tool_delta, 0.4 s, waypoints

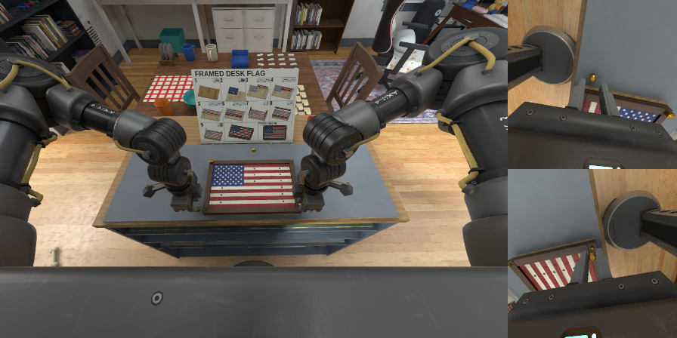R 154 544 232, 0 100 0, 2 0 -100, 15. L -200 569 241, 0 100 -1, -2 1 100, 26. Base. Head 0 56. Camera 635, 0 83 56, 100 0 0

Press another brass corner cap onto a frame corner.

R500500520500500499485 L500500526499500500500 B500500500
